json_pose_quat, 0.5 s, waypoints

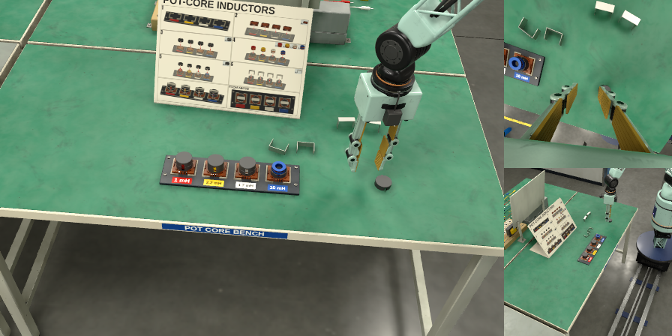R 592 346 86, 1 2 -100, -14 -99 -2, 56. Base. Camera -243 921 1065, 65 -22 -73, -27 -96 5
{"arm": {"position": [0.592, 0.346, 0.086], "rotation": [0.010, -0.998, 0.069, -0.005], "gripper": 0.056}, "base": [0.000, 0.000, 0.000]}

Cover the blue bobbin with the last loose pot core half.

{"arm": {"position": [0.574, 0.293, 0.057], "rotation": [0.000, -0.999, 0.047, 0.001]}}
